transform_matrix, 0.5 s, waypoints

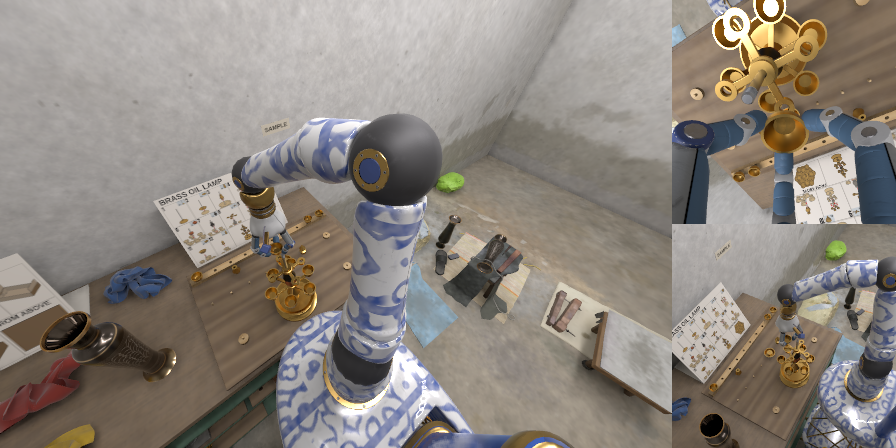R 415 9 291, -1 0 -100, 84 55 -1, 33, tips 0 -25 146, 22 13 146, -20 12 146. Base. Camera 3 104 826, 53 -40 -75, -60 -80 0
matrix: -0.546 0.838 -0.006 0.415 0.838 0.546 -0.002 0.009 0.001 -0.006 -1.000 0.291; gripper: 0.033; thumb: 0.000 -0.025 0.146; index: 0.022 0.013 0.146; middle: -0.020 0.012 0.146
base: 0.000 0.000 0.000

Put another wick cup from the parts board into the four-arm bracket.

matrix: -0.546 0.838 -0.008 0.416 0.838 0.546 0.010 0.009 0.012 -0.001 -1.000 0.265; gripper: 0.019; thumb: 0.000 -0.017 0.143; index: 0.011 0.005 0.141; middle: -0.010 0.006 0.142
